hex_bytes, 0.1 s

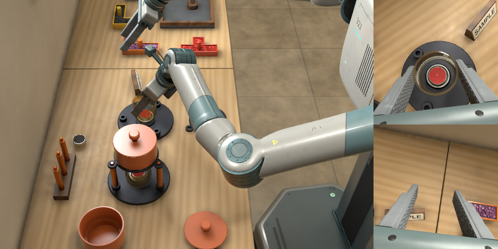R -195 981 1284, -58 82 -3, -5 0 100, 64. L -124 1043 1052, -43 86 26, 52 0 85, 73. Base. Camera 1122, 1 73 68, 100 -1 0

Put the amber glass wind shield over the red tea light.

8008008008008008007FE7DB803847800800800730800800800
